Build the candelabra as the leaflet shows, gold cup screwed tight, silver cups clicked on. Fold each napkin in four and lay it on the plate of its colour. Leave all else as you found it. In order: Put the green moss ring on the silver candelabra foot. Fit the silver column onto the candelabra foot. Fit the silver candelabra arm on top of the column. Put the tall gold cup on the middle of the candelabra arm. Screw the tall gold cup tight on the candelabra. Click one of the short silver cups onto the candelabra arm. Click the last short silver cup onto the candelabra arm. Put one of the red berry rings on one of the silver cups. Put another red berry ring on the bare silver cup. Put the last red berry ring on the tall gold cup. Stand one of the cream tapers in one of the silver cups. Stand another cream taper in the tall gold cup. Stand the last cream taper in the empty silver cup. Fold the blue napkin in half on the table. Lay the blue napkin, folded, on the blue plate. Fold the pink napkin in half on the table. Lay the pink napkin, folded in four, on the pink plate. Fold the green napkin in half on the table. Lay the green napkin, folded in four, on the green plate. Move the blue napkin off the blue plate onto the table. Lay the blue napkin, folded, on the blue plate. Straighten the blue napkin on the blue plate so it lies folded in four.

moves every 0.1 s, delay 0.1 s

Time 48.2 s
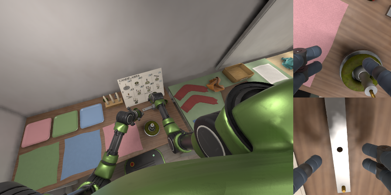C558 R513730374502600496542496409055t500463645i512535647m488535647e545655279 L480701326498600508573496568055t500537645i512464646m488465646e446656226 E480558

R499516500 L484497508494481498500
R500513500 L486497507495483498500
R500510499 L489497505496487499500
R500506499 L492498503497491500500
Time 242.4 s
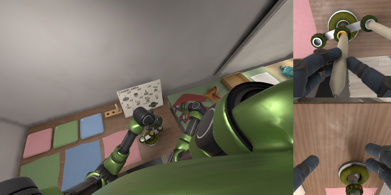C558 R566710341481598491543500410063t500459645i512539647m488540647e542655254 L511678305497600500599503515006t500513645i512491646m488488646e452655236 E480558

L499505498
L499505498500500501500
L499505498501500501500
L499505498501500502500
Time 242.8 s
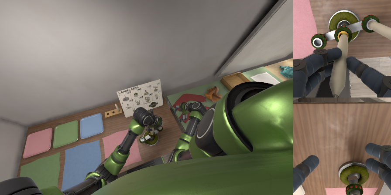C558 R566710341481598491543500410063t500459645i512539647m488540647e542655254 L511680305495600500599505515006t500513645i512491646m488488646e452655236 E480558

hold
L499502499
hold
hold
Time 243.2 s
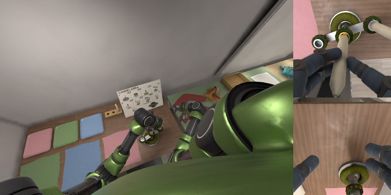C558 R566710341481598491543500410063t500459645i512539647m488540647e542655254 L511681305494600500599506515006t500513645i512491646m488488646e451655235 E480558

hold
L500500498
L500501499
L500502499
L500504499
L500505499
